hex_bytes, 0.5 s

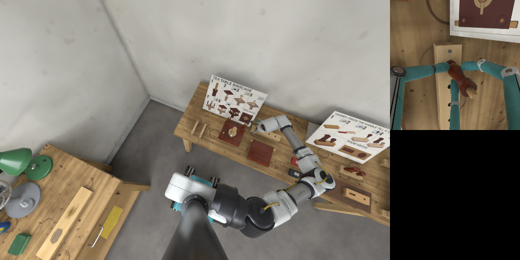R 486 1120 450, 17 93 31, 77 -33 54, 24, tips 0 -17 199, 16 9 199, -16 9 200. Base. Camera 1984, -1 93 36, 100 1 0

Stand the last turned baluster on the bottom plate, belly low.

8067FF7F7800800800F868008977D275379D7BF8A67AC7C0800800800
